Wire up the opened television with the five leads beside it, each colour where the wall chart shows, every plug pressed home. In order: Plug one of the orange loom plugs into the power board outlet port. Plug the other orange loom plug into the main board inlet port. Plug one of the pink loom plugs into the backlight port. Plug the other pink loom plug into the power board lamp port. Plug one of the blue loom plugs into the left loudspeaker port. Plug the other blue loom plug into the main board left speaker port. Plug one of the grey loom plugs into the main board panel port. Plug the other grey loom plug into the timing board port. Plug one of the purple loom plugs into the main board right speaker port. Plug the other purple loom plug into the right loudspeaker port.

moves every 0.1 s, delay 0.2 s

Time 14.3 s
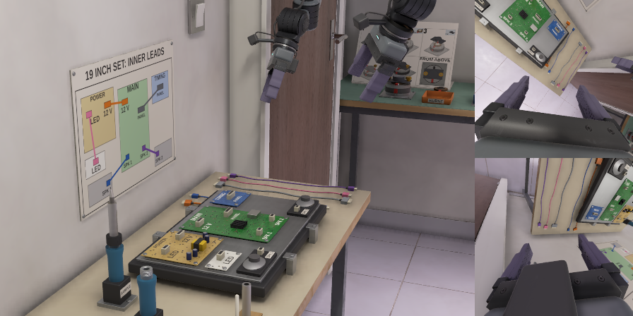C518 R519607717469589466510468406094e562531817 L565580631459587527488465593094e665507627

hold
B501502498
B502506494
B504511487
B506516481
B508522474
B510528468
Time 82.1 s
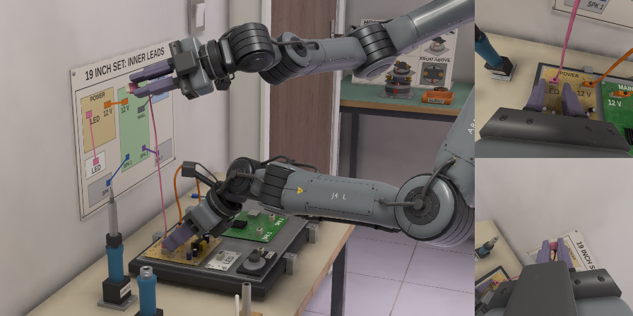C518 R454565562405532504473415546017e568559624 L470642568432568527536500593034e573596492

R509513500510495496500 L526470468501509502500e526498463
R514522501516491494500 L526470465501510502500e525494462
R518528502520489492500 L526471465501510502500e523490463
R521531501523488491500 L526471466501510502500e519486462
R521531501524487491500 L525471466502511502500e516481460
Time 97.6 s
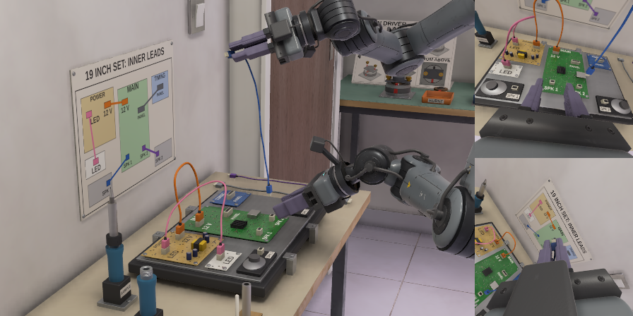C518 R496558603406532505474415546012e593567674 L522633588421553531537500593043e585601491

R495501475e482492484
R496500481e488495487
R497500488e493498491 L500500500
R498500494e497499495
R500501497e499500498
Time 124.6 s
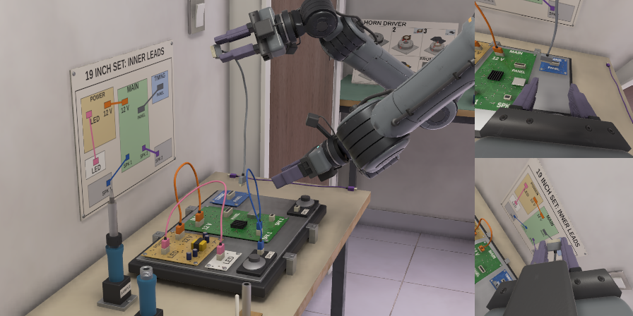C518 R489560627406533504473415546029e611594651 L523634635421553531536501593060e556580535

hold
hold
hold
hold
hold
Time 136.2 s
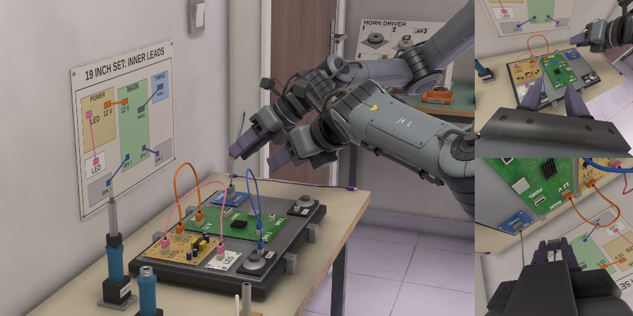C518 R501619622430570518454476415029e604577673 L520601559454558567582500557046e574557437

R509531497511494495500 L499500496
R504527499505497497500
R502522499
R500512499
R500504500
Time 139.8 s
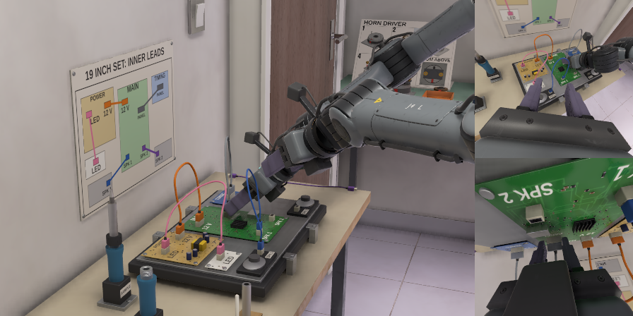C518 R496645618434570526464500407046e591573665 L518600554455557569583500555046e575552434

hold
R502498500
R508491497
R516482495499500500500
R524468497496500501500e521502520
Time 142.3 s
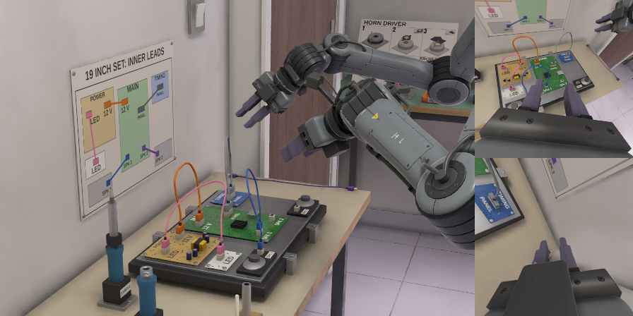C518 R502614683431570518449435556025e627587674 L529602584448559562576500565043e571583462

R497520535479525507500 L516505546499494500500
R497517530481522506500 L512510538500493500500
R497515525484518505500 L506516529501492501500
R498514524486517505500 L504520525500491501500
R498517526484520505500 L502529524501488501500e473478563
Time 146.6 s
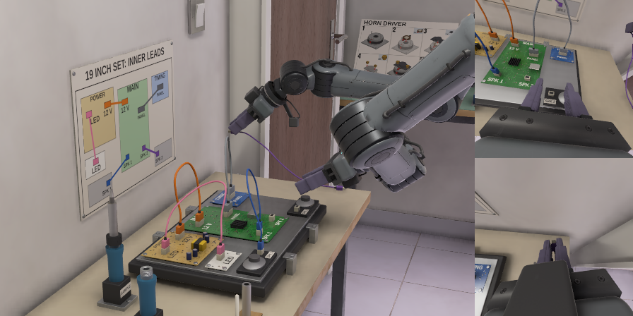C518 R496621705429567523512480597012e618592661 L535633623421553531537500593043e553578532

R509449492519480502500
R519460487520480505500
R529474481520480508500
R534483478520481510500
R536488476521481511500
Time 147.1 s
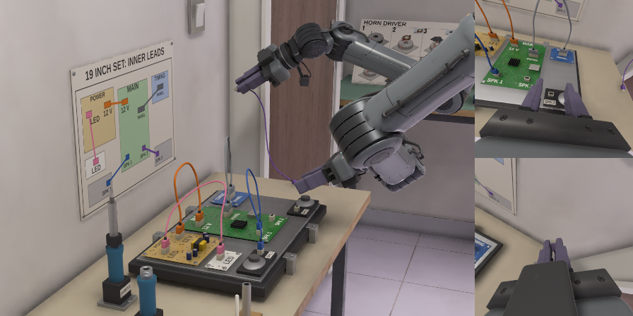C518 R504593699417553517480442579012e630590670 L535633623421553531537500593043e552578532

R535489477521481511500e556501499
R529483482517484509500e542497500
R521475487512489506500
R509465491507494503500
R501459491
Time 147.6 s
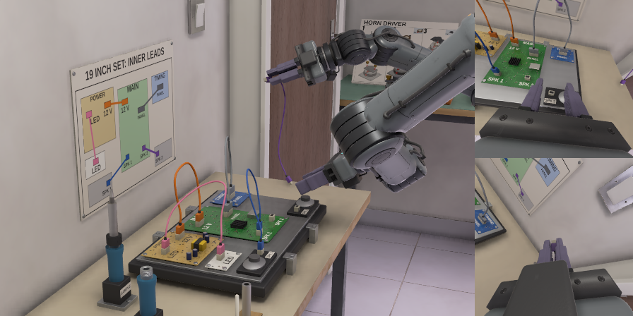C518 R521584688406534505472417548012e655590672 L535633623421553531537500593043e553578532

R496455488
R495457482
R494464475
R493473469
R491485463
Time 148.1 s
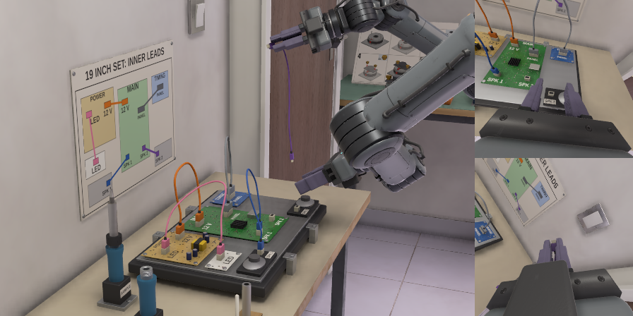C518 R519562679406533504472416546012e646583681 L535633623421553531537500593043e553578532

R490496457
R489500449e475514482
R488500444e471516477
R488500444e473515475
R488500447e477513476
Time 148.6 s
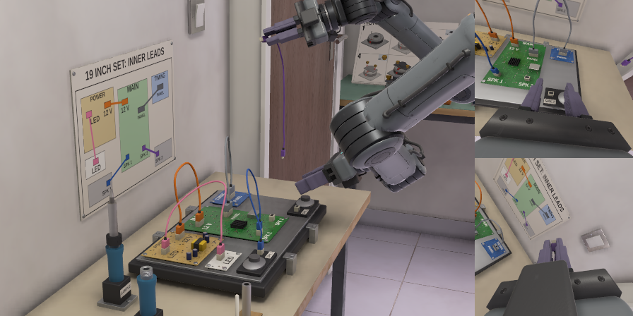C518 R514558654406533504472416546012e632587676 L535633623421553531537500593043e553578532

R490500452500499501500e483507483
R491500457e485500495 L500500500
R493500464e485491507
R494500471e484484513
R495500478e484483515
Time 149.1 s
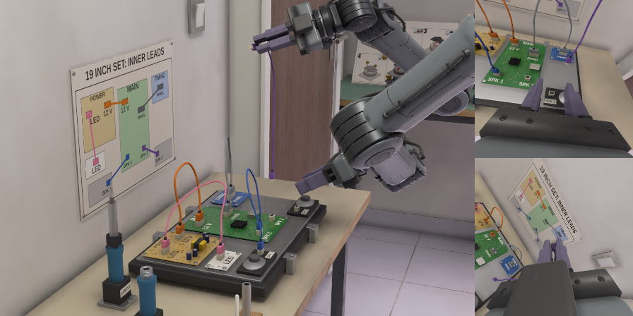C518 R508558628406533504472415546012e621589670 L535633623421553531537500593043e552578532

R496500484e485484512
R498500490e491490507
R499500494e495495502
Re497498500
hold
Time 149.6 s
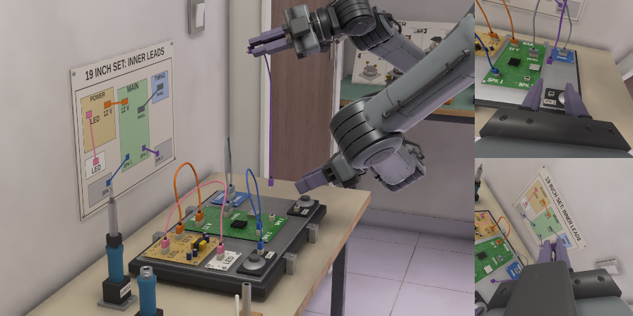C518 R507558620406533504472415546012e616582675 L535633623421553531537500593043e552578532

hold
hold
hold
hold
hold
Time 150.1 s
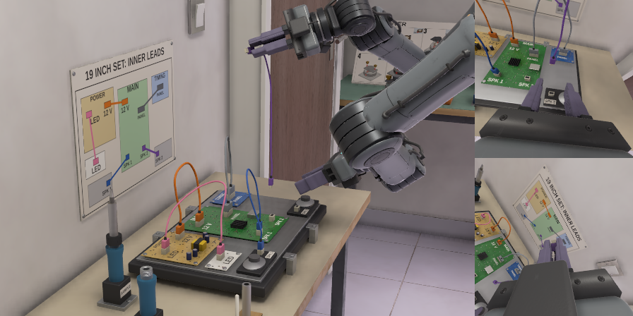C518 R507558620406533504472415546012e615582675 L535633623421553531537500593043e552578532

hold
hold
hold
hold
hold
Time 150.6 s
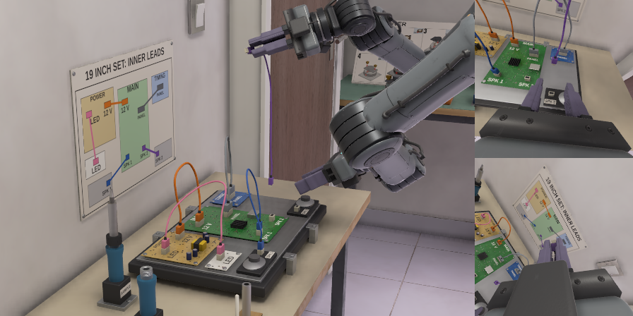C518 R507558620406533504472415546012e615582675 L535633623421553531537500593043e552578532

hold
hold
hold
hold
hold
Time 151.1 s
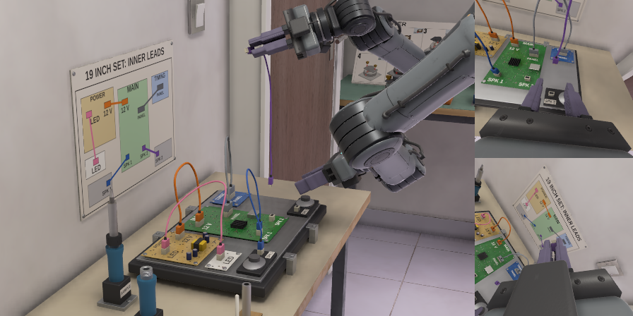C518 R507558620406533504472415546012e615582675 L535633623421553531537500593043e552578532

hold
L496500503499498497494
L491500505497495494500
L487500507495493492500
L485499509494492491500
L487499508495493492500
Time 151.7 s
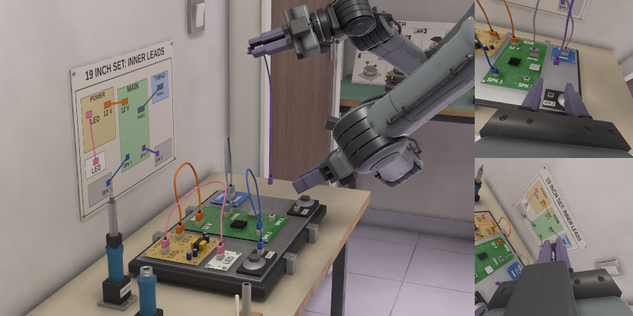C518 R507558620406533504473415546012e615582675 L533633624423557527534501594043e554580531

L491500505496495493500
L495500502
hold
hold
hold
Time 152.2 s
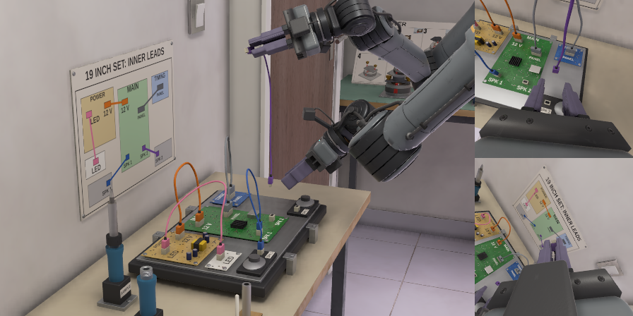C518 R507558620406533504473415546012e615582675 L527633627429569514524505597037e561584534

L495499502
L490499503501502501500
L486500505501503502500
L484500505501502501500
L486499504501501501500
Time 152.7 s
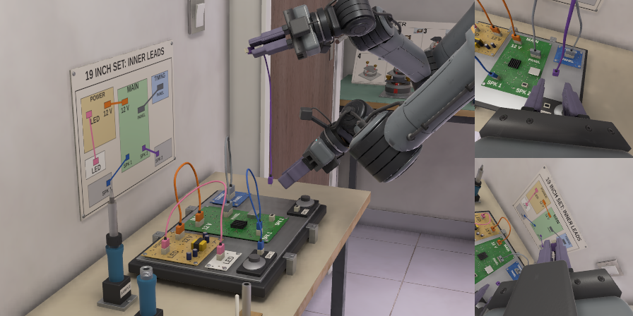C518 R507558620406533504473415546012e615582675 L524633628428568516526504597037e561585534

L490500503
hold
hold
hold
L500500499500500500463
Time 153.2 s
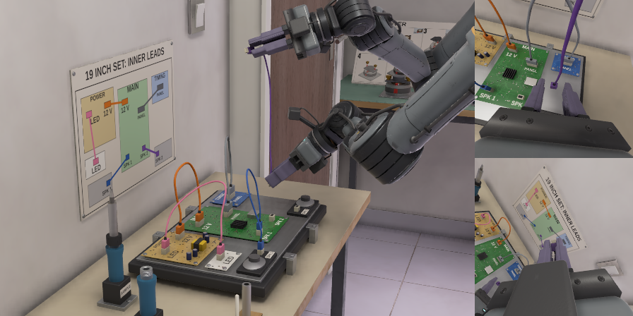C518 R507558620406533504473415546012e615582675 L519633630428567517527504596037e562585534

hold
hold
hold
hold
hold
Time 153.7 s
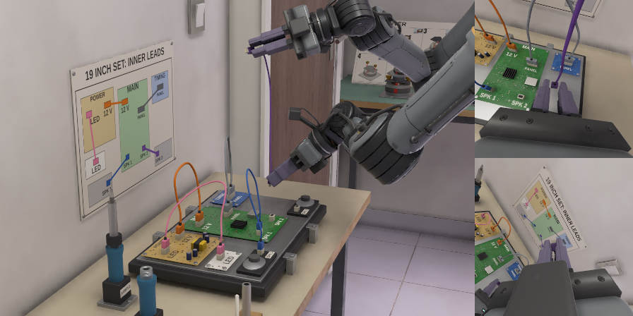C518 R507558620406533504473415546012e615582675 L519633630428567517527504596012e562585534

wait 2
R502502499 L505501498501501499500
R505505497 L511503496501503499500
R511507495 L518505493501504499500
R516509493 L523506491502505499500
R516509493 L523507490502505499500e501505484
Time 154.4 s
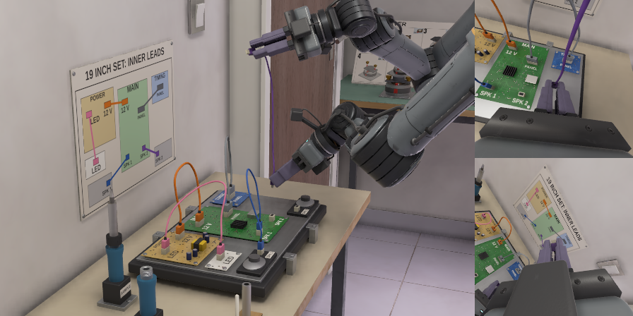C518 R508559619406533504473415546012e615577680 L522634628429567520530503595012e561587530

R513510495 L520508491501504499500e503505487
R507513497500500499500 L514510494501503500500
R502515500e492484507 L508511497
R498514500e493487505 L505510498
R496511502e496493502 L503509500
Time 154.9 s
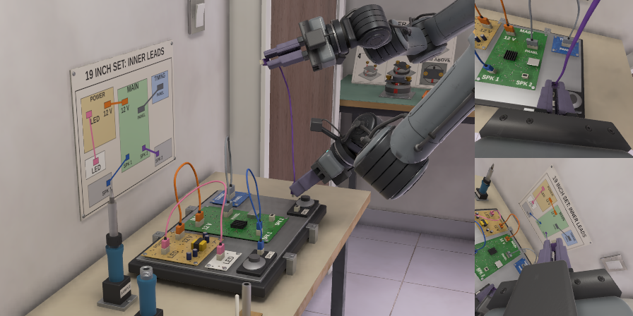C518 R515564617406533504472415545012e612563690 L532638624431567527536500593012e562588524

R498508501e499499500 L502506500
Re499501500 L501502499
hold
hold
hold
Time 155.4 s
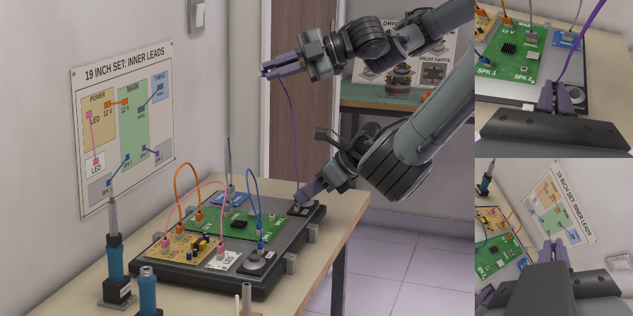C518 R514569617406533504472415546012e610559691 L534641624431567527537500593012e563589524

L500502500
L500505499499499500500
L500506499
L500505499
L500506498
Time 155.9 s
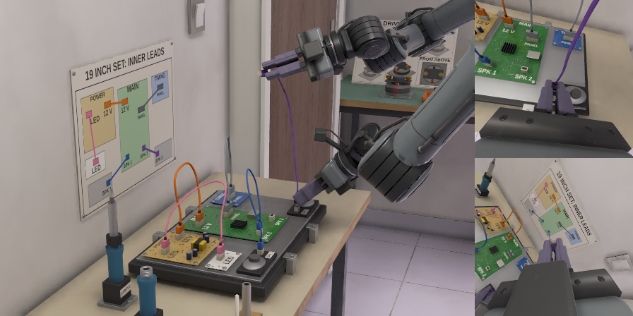C518 R514569617406533504472416546012e610560691 L533643623431567526536500593012e564589525

L500508497
L500509496
L500510496
L500511496
L500509496
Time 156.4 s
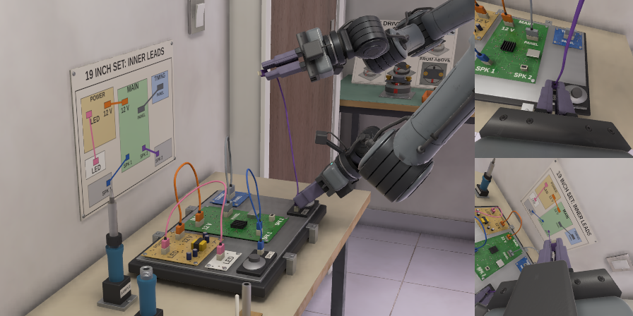C518 R513569617406533504472415546012e610560691 L534644624430566527536500593012e564590524

hold
L500509496498500498500
hold
hold
L500505498
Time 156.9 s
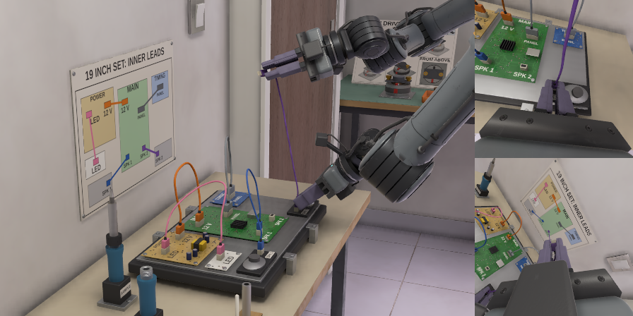C518 R513569617406533504472415546012e610560691 L534644624430566527536499593012e564590525

L500502499498500498517
L500501500
hold
hold
hold
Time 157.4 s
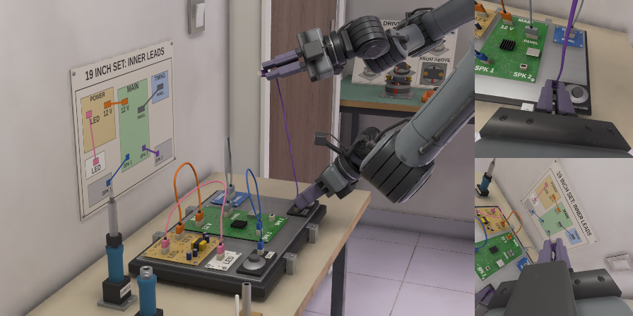C518 R514569617406533504472416546012e610560691 L534644624431567526536500593012e565590525

hold
L501499499
L507492497
L514483494
L517472486501503501500
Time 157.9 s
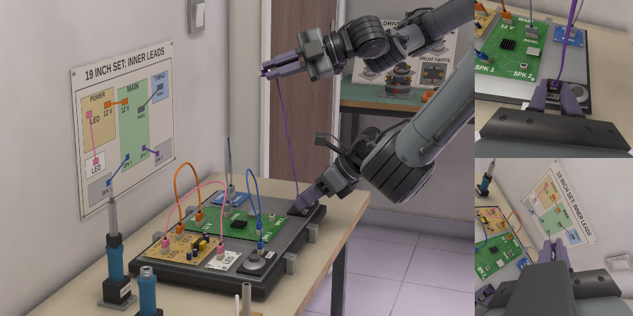C518 R514569617406533504472416546012e610560691 L534644623431568526536500593029e565590525

R500501500501500500500 L515463479501506501500
R501505499505498498500 L505459471500510502500
R502511499510495496500 L496458468501513503500e470479456
R505519498515491494500 L492458466502514502500e485490442
R508525497520489492500 L492459466501514502500e502501432
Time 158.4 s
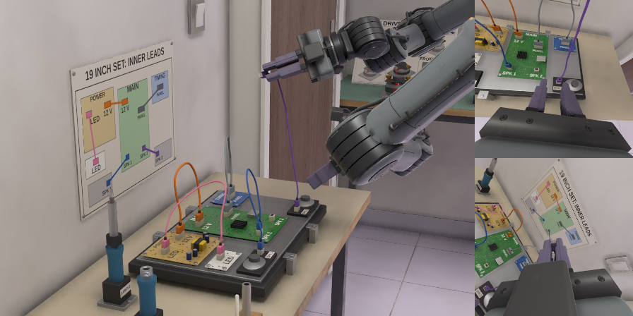C518 R514571617406535503469414540012e610560691 L540626613433566536547500588029e550580517

R507524498520490492500 L491467468501512502500e519509430
R505521499517491493500 L489476470502510502500e531512433
R506520499515491494500 L489480471502509502500e537510437
R506520498516491494500 L488485467502508502500e538504443
R505521498517491493500 L485490464501508502500
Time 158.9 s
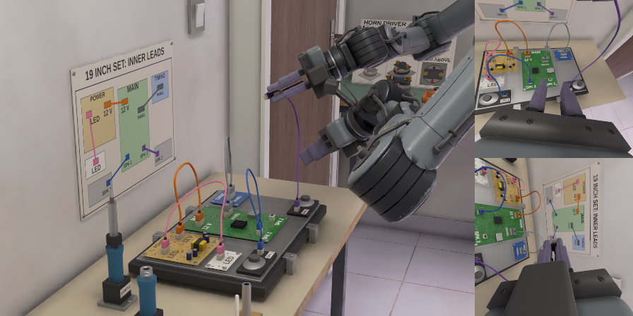C518 R517583616412547500453412500012e615563692 L535607594442562553567499574029e558582476

R505523498518490493500 L483493460501508502500
R506525498521489492500 L482494455501508501500e514469449
R507527497523488491500 L481493452501509501500e509456449
R508530496523487490500 L481493451501509501500
R509531496524487491500 L483493456501508500500
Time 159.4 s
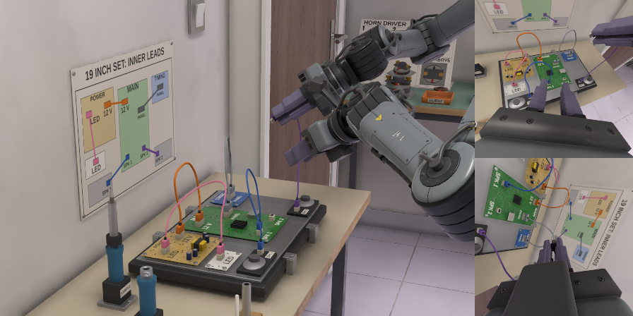C518 R520595615418557502446424463012e614564690 L527602573448559561576500565029e568574454

R509534498524488491500 L487495467501506500500
R510536498524488491500 L491497480501504501500
R511537497524488490500 L496499492
R511536497524488490500
R511536497523488490500
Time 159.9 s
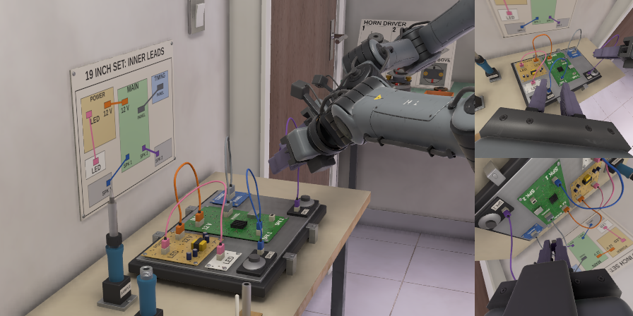C518 R526615613428568514451465420012e606569682 L520600555454558568583500556029e573550434

R509535497521489492500
R506533497515493494500
R504530499508496497500
R503526500503498498500
R500518502
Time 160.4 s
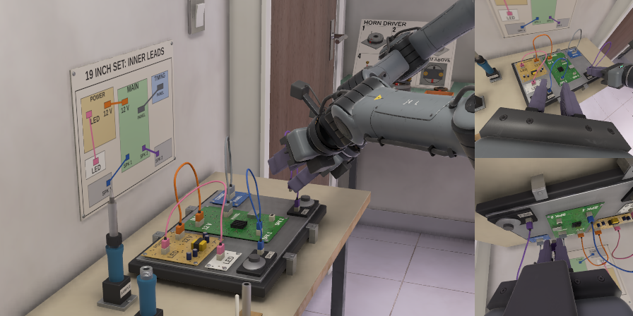C518 R530632612434571525463499407012e598571675 L519600555454558568583500556029e573551435

R500510501
hold
R500500499500500500500
hold
hold
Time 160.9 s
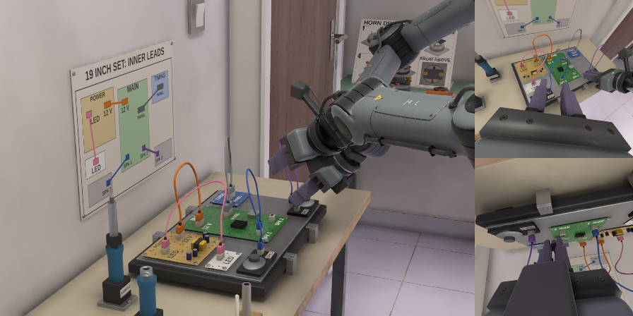C518 R530639612435571525464500407012e592566674 L519600555454557568583500556029e573551435

hold
R494501499
R487502498
R479502496500500501500
R477504495
R483506497
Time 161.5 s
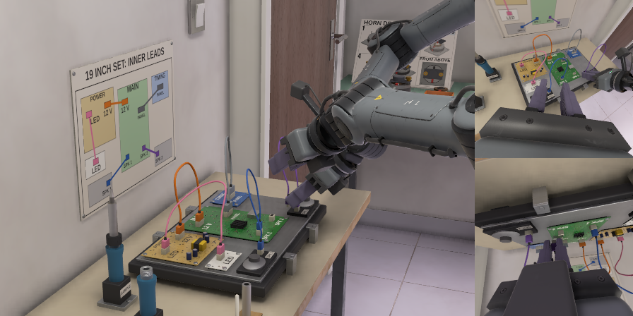C518 R526639611434571526464501407012e589565671 L519600555454558568583500556029e573551435

R492508498
R497505500
R499502500
hold
hold
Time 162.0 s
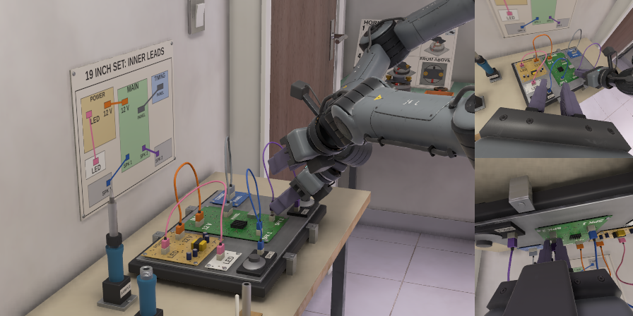C518 R520642610434571526464500407012e585563668 L520600555454558568583500556029e573551435

hold
R500502500500501500500
R500504500
R501505500
R501505500
R502506500
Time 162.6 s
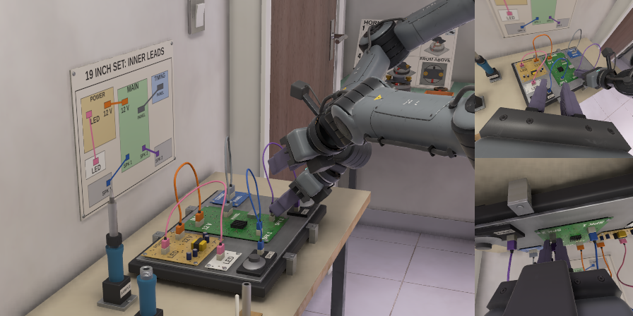C518 R520643610434571526463500407012e585563668 L519600555454558568583500556029e573551435

R503507500
R503508500
R503510500
R503510500 L501500499
R503510500
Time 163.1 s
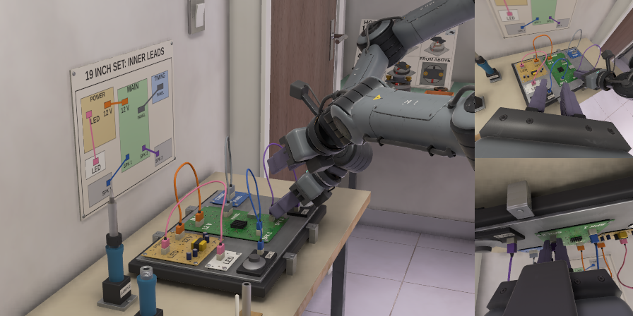C518 R520645610433569526463500407012e584562667 L519600555454557568583500556029e573551435

hold
hold
R502505500
R501502500499500498517
R501501500
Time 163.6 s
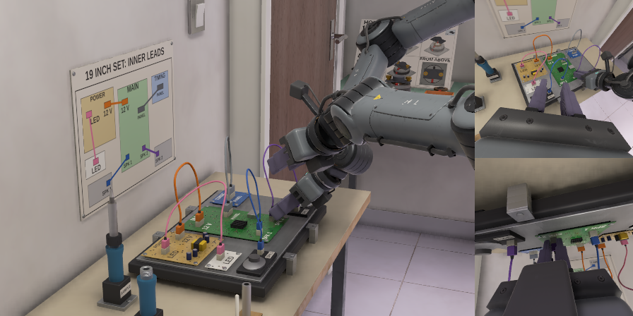C518 R520645610433569526463500407012e583562667 L519600555454557568583500556029e573551434

hold
hold
R499500500
hold
R501499499 L500500500500500500528
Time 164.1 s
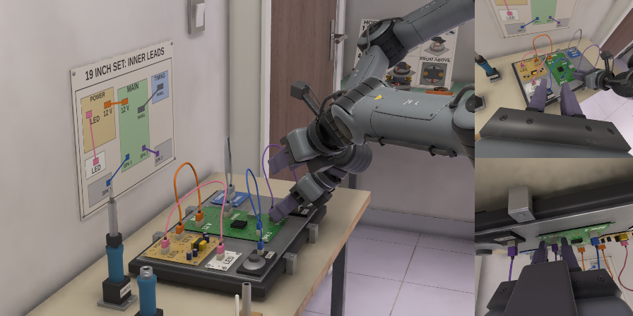C518 R520646610434570526463500407029e584563667 L519600555454557568583500556029e573551434

R507493497 L501500497
R513486495500500500528 L501500494
R521478493 L501501493
R527470493500499500500 L502500493
R529464501501495503500 L503500491
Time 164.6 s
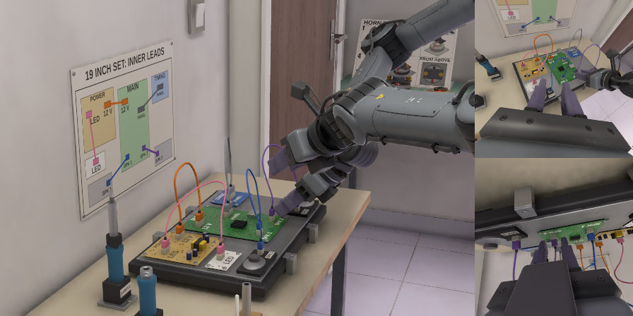C518 R525639608434571526463499407029e589567669 L520600553454558568583500556046e574548433

R527460508502491506500 L503500488
R525458512502490507500 L501500488
R525459513502490507500 L501500488
R525462513502490506500 L502501490
R523465512502491506500 L502500492
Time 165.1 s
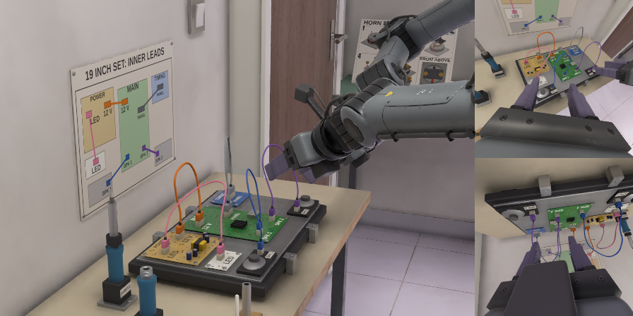C518 R539620611426564518476499403057e596563680 L521599548454557568583500556057e576542430

R517472510502494505500 L501500494
R511482507501496503500 L501500494
R506492503
hold
R500501501
